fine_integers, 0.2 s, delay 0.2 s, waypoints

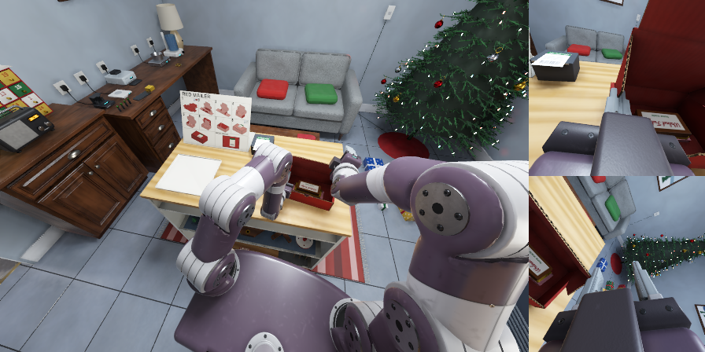R 528 -82 1092, 93 0 -36, 35 -23 91, 55. L 538 109 898, 99 -4 -14, -4 -100 -2, 2. Base. Head 21 52. Camera 12 26 1544, 58 22 -78, 35 -94 0
52790,-8201,109172,16733,13231,11564,5499,53813,10880,89805,23589,-644,20505,212,0,0,0,3602,9009

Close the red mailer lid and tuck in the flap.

53052,-3103,109957,14824,14931,10070,5510,53739,10867,89537,23656,-581,20259,24,10,20,8,3582,9009
